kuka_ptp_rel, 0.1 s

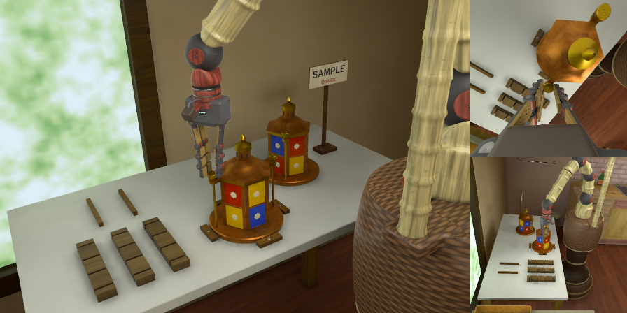R joints -39 9 35 97 1 39 93, 433 331 968, 0 1 -100, -82 -58 -1, 22. Torso joints 254. Base. Camera -402 743 1444, 78 -45 -43, -52 -86 -5

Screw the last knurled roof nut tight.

GRIP(33.9)
